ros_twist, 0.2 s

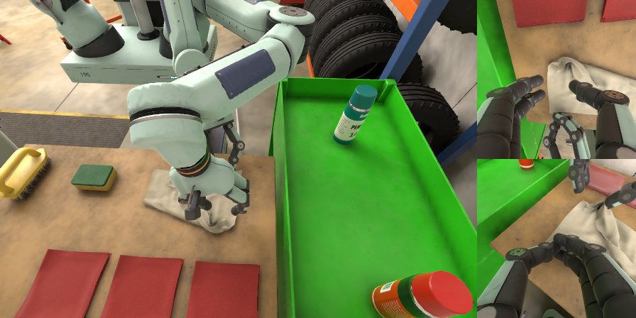R 514 371 829, 60 38 -70, 53 -85 0, 0, tips 0 -3 173, 15 3 177, -15 3 176. L 647 366 873, -7 16 -99, 4 -99 -16, 45, tips 0 35 176, 15 -33 178, -15 -33 178. Camera 872 433 1345, -60 -6 -80, -8 100 -2

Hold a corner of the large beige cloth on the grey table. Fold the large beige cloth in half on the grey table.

right_twist: {linear: {x: 0.010, y: 0.001, z: 0.036}, angular: {x: 0.00, y: 0.00, z: 0.00}}
right_gripper: {position: 0.000}
right_thumb: {thumb_x: 0.000, thumb_y: 0.000, thumb_z: 0.000}
right_index: {index_x: 0.000, index_y: 0.000, index_z: 0.000}
right_middle: {middle_x: 0.000, middle_y: 0.000, middle_z: 0.000}
left_twist: {linear: {x: 0.000, y: 0.000, z: 0.000}, angular: {x: 0.00, y: 0.00, z: 0.00}}
left_gripper: {position: 0.045}
left_thumb: {thumb_x: 0.000, thumb_y: 0.000, thumb_z: 0.000}
left_index: {index_x: 0.000, index_y: 0.000, index_z: 0.000}
left_middle: {middle_x: 0.000, middle_y: 0.000, middle_z: 0.000}
